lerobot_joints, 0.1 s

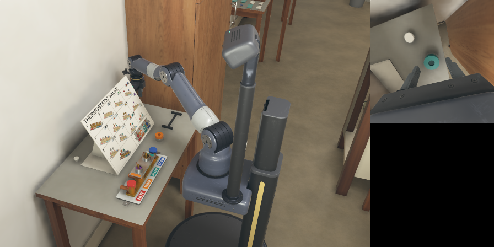R joints 34 70 29 0 82 -33, 610 -364 53, 0 1 -100, -1 -100 -1, 67. Torso joints 485. Base. Camera -205 1280 1218, 25 -77 -59, -95 -32 3
{"j1.pos": 33.6, "j2.pos": 69.6, "j3.pos": 28.5, "j4.pos": 0.3, "j5.pos": 82.1, "j6.pos": -33.3, "grip.pos": 61, "t1.pos": 484.8, "forward.pos": 0.0, "left.pos": 0.0, "turn_left.pos": 0.0}

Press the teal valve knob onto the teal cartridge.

{"j1.pos": 33.5, "j2.pos": 69.7, "j3.pos": 28.4, "j4.pos": 0.3, "j5.pos": 82.0, "j6.pos": -33.4, "grip.pos": 61, "t1.pos": 484.8, "forward.pos": -0.2, "left.pos": -0.2, "turn_left.pos": 0.0}
